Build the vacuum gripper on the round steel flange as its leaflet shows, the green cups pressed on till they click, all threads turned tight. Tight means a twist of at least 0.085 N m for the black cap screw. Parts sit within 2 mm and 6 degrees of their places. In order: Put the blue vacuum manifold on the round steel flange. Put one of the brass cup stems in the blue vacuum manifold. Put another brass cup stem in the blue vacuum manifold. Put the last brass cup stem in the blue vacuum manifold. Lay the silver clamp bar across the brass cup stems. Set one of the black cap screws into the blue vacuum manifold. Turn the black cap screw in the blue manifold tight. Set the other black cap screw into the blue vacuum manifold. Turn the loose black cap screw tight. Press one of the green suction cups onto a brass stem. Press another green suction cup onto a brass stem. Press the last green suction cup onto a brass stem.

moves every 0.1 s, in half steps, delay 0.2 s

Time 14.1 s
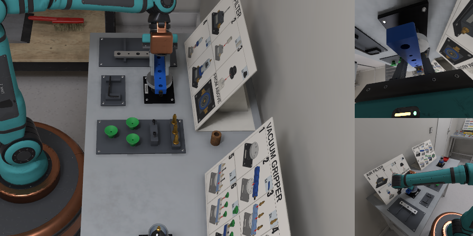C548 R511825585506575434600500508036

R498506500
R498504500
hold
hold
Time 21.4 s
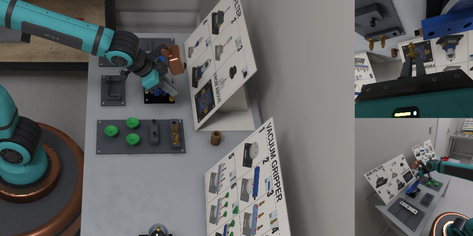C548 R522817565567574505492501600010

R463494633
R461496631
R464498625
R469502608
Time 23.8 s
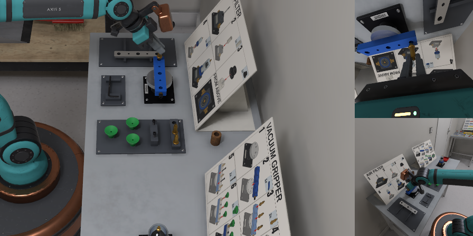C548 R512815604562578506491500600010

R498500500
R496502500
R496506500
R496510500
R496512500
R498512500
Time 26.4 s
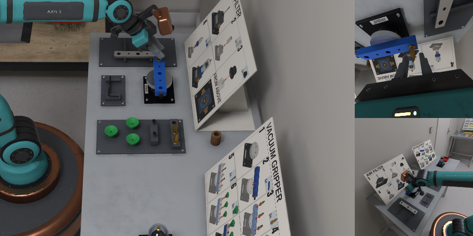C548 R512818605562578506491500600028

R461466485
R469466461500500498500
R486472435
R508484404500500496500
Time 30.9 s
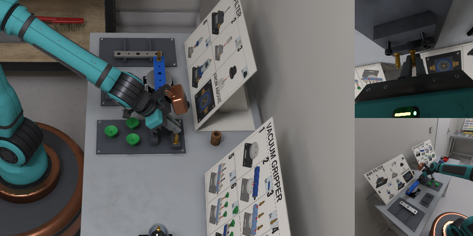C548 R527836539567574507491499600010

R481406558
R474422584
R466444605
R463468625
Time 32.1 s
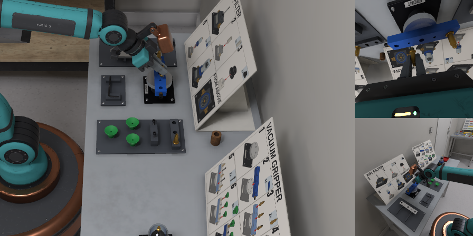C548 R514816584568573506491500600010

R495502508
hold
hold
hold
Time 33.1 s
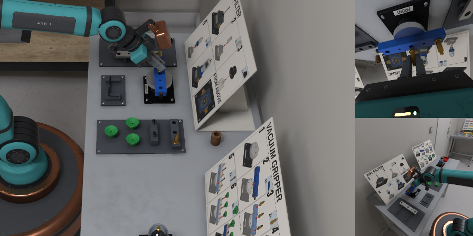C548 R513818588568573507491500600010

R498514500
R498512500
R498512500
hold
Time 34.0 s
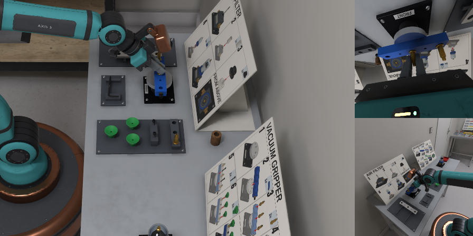C548 R513821588568573507491500600010

hold
hold
hold
hold
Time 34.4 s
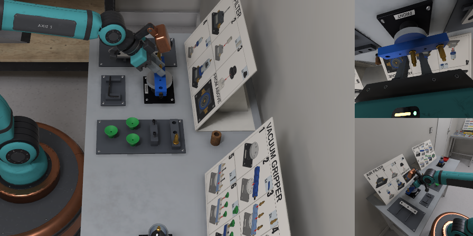C548 R513821588568573506491500600027

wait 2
R492492499
R484486499
R470474493
R463466483
R472466459
R486474432
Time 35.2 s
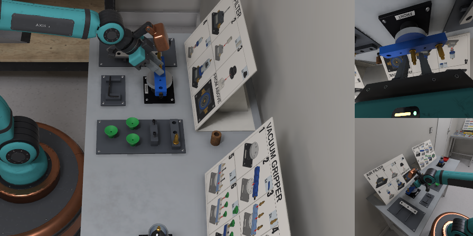C548 R511819588568573506491500600027

R511486405
R527496384500502500500
R538500369
R543502361
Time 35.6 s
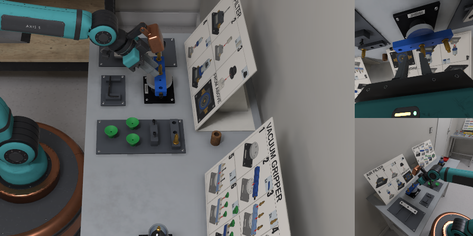C548 R509815576568573506490500600027

R545502359
R545504359
R542512367
R539522379
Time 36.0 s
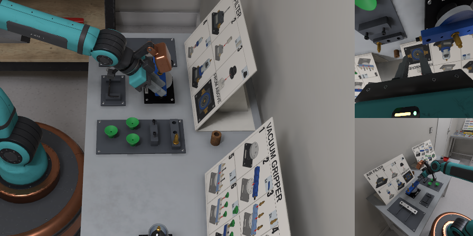C548 R515816557568573507491500600027

R531538400
R525546420
R515544443
R509534463
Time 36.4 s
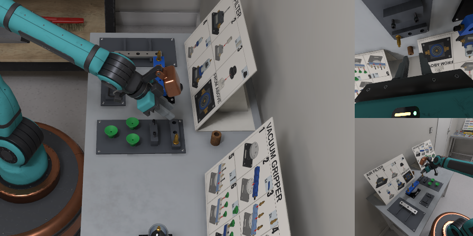C548 R522819537568573506491500600027

R504520480
hold
hold
hold
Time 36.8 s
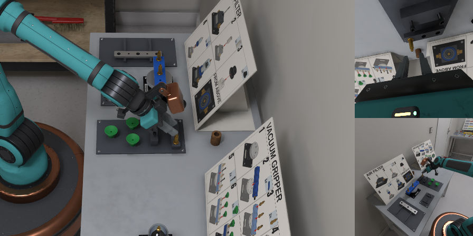C548 R524825529568573506491500600027

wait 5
R500502502
R504510502
R508522503
R512534503500500502500
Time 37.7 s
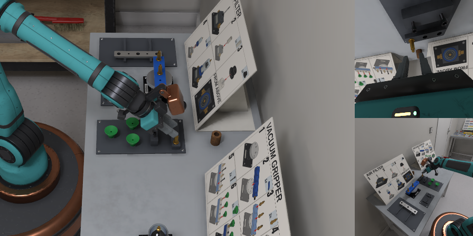C548 R524826529568573506491500600027

R512540503
R514540501
R510534501
R508526501
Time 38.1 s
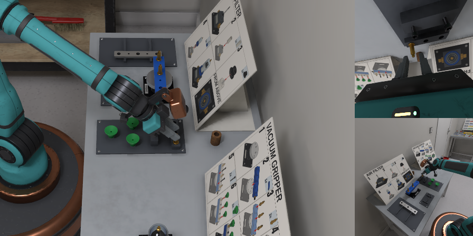C548 R527832529568573506492500600027

hold
R500504502
hold
R498498500502500500472
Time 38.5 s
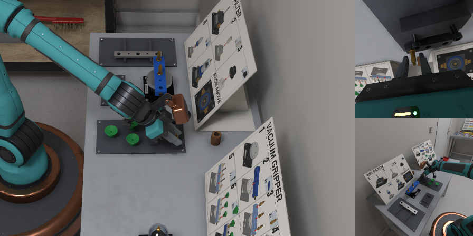C548 R528836529568573506491500600027

hold
hold
hold
hold
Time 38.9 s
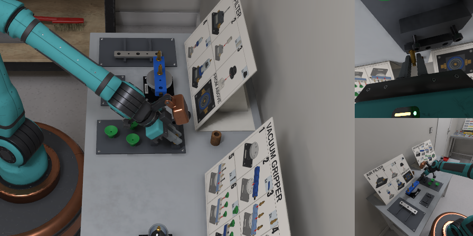C548 R528836529568573506492499600011

hold
R498490502
R498480504
R495458510
R492438519
R487416533
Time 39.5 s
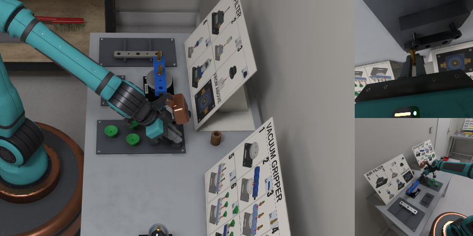C548 R528834530567574506492500600010

R482406549
R476418570
R468436590
R463462609500500500500
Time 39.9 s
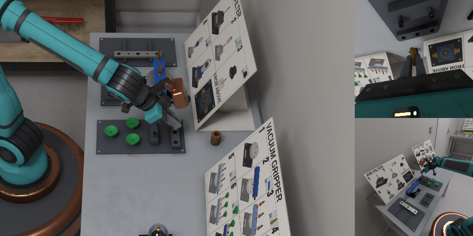C548 R526822535567574506492499600010

R458478621
R458488625
R461494619
R466500602
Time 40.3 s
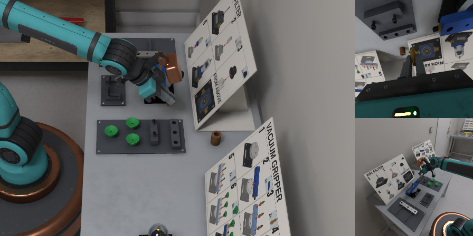C548 R521816553567574505492500600010

R472506580
R480508553
R487508533
hold
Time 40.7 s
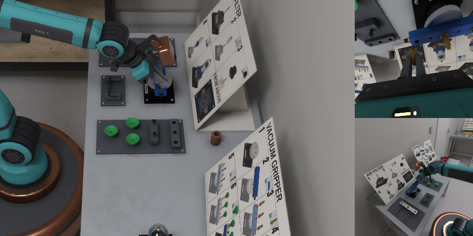C548 R515816569567574505492500600010

hold
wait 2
R498500500
R500502498
R500506498498502500500
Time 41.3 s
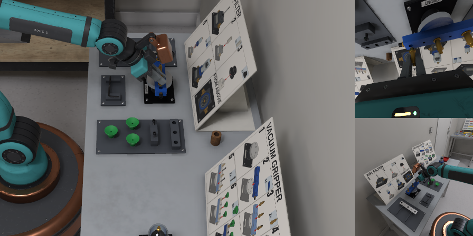C548 R514817572567574506492500600010

R500508498
R500510498
R498510500
R498510500500500498500
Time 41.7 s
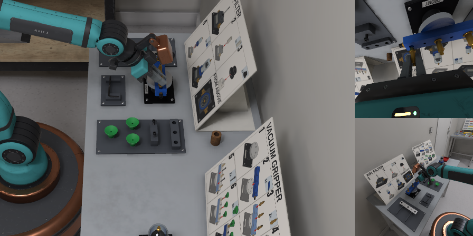C548 R515819572567574505492500600010

R498510500
R498510500
R498510500
R498508500
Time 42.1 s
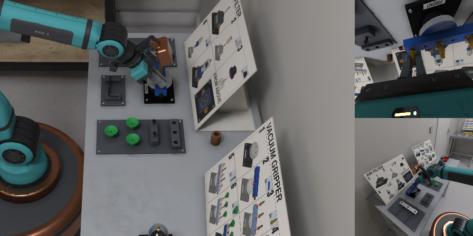C548 R515820572568573505493500600010

hold
hold
R498502500500500502517
R498500500
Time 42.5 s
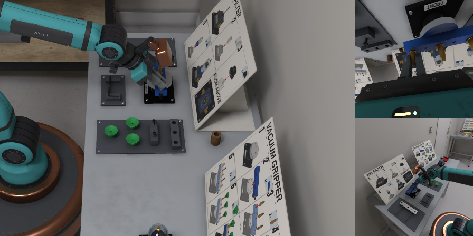C548 R515821572568573505493500600010

hold
hold
R498496500
hold
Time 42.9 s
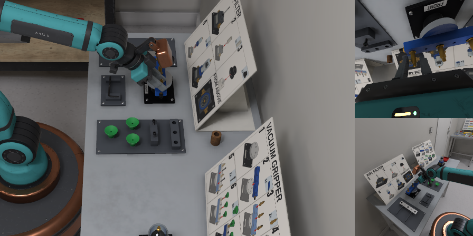C548 R515822572568573505493500600027

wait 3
R492492499
R484486499
R470476500
R460470505500500500503
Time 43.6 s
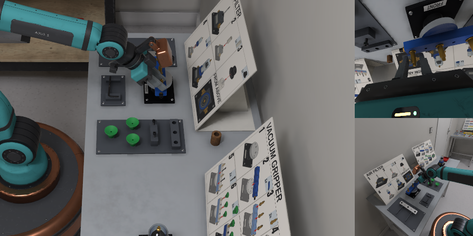C548 R514821572568574505493500600027

R454468525
R454472551500500500505
R460484581
R466494606500500502505
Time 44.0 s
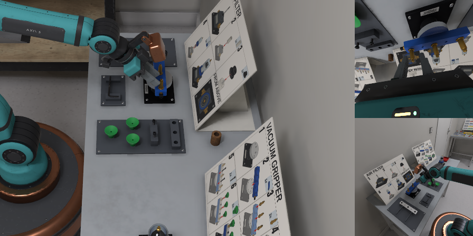C548 R507816575568573505493500600035

R471500620
R475502627502498504504
R475504631
R473506632502498502503
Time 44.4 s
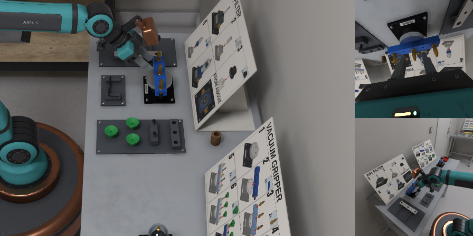C548 R502816593567574504493501600044

R471514624
R468522610500498502500
R468540588
R465554568
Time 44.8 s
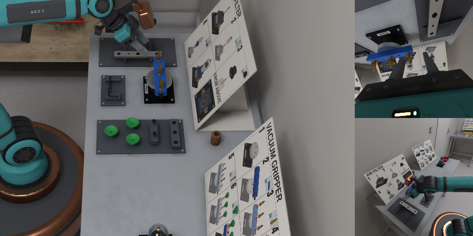C548 R498817611567575504493501600047

R464564549
R465564539
R470552530
R476538520
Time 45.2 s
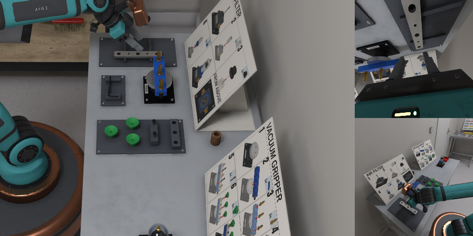C548 R493826622566575504492501600047

R485522513502500502500
hold
hold
hold
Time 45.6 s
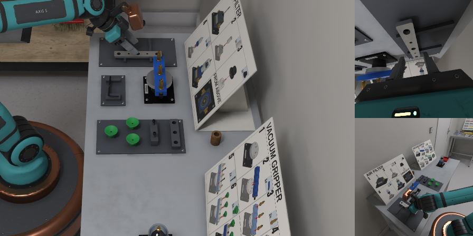C548 R490832625566575505492501600047

hold
R502504500
R506512500
R512526501
R516534501500498500500
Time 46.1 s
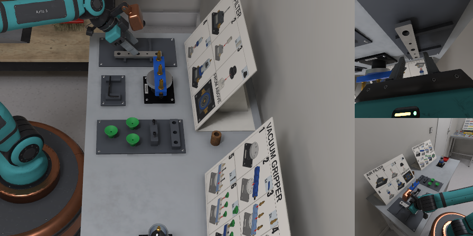C548 R490833626565576505492500600047

R516534501
R514526501
R508516501
R502506500
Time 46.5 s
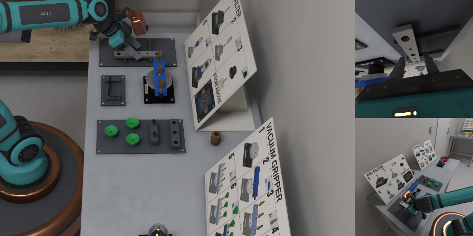C548 R493839626565576506491500600047

hold
R498498500500500500460
R498498500500500500460
R498498500500500500465
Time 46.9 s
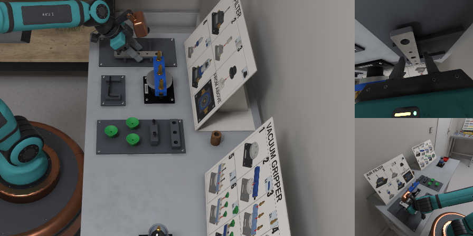C548 R493840626565576506491500600046

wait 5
R498490500
R500476498500498500500
R503450494500492498500
R505422488500484498500
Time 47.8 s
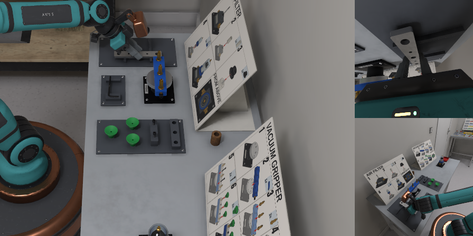C548 R493839626565576506491500600027

R510396481500476498500
R513382475500470500500
R515388472500464500500
R516406471500460500500
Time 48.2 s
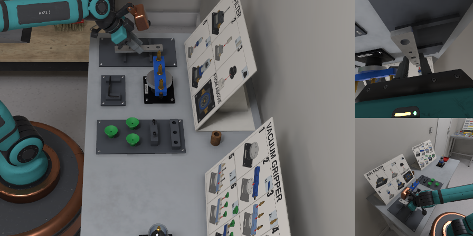C548 R494830625565576510484500599027

R517436467501456498500
R519462466501452498500
R518482464499450497500
R519490465498450499500
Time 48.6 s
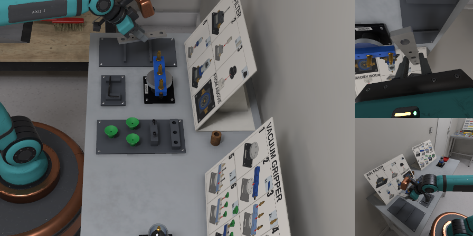C548 R497813620560576524463500593027

R521492464498450499500
R520494463500450500500
R519496462501448498500
R518496462501448499500
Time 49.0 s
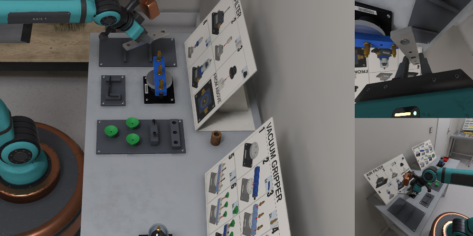C548 R501811613550576542436500577027

R516496462500448500500
R517496460500448500500
R516496460498448501500
R516496457498448501500
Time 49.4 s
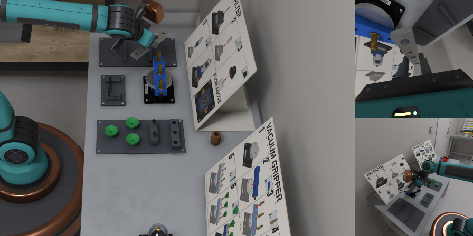C548 R504811607536575555416500555027

R515496459498450501500
R515496457500450500500
R513498458500450500500
R514500457499450502500
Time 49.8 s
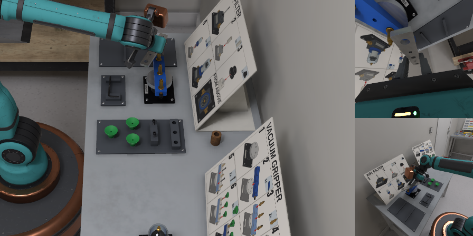C548 R506810601521576562405501532027

R515504459498456502500
R514510462498462502500
R511512471498474500500
R506510480498484500500
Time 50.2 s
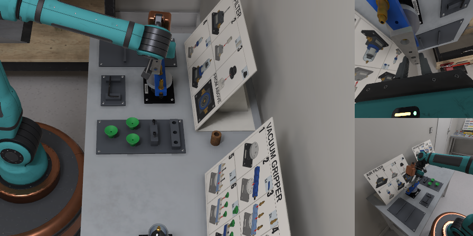C548 R509810594503576565400501504027

R503504488
R498502494500496500500
hold
hold
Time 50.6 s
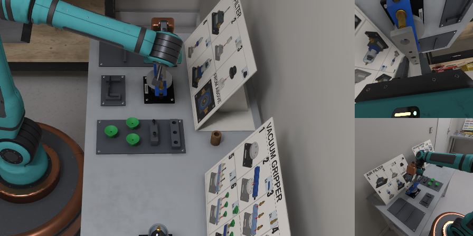C548 R511812590495576565400500492027

R498498502
hold
hold
R498502502500500502500
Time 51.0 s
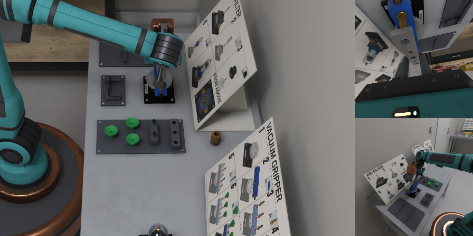C548 R511813590495576565400500491027

R498504502
R498510502
R498510500
R498512500
R498510500
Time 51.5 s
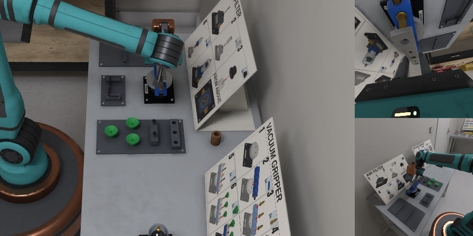C548 R511813590494576565400499491027

R498510500
R498510500
R498512500
R498512500
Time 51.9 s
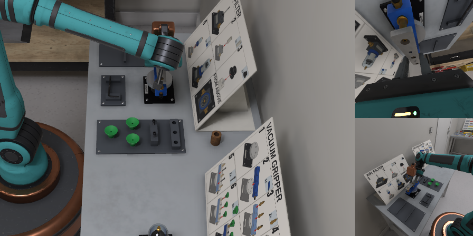C548 R511816590494576565400499491027

R498512500
R498512500
R498512500
R498512502
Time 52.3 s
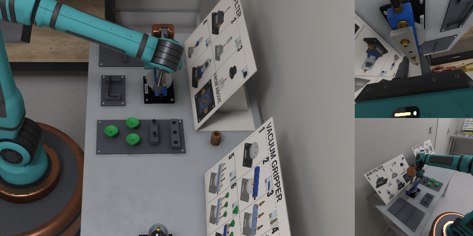C548 R511818590494576565400499491027

R498510502
R498510500
R498510500
R498510500
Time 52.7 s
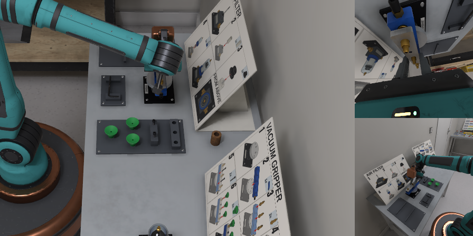C548 R511820590494576565400499491027

R498510500
hold
R498504500
hold
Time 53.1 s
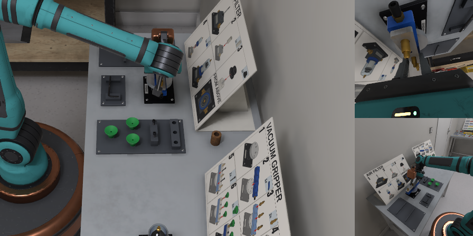C548 R511823590494576565400499491027

hold
R498498500500500500515
hold
hold
hold
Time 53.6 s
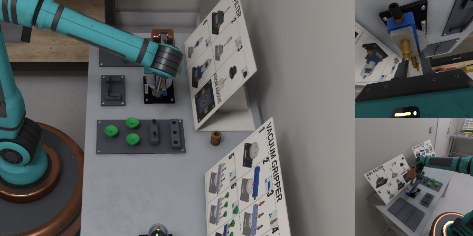C548 R511823590494576565400500491041

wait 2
R498488500
R498478500
R498458496
R499444494500502500500
R499440488496508500500
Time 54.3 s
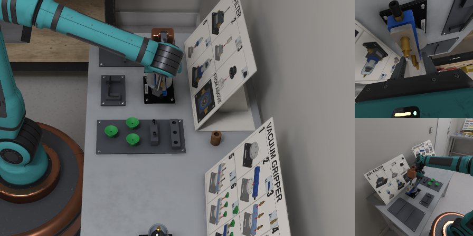C548 R511821590494576565400500491042

R499448482492516499497
R500468474488528499500
R502484466484536499500
R502496462480542502500
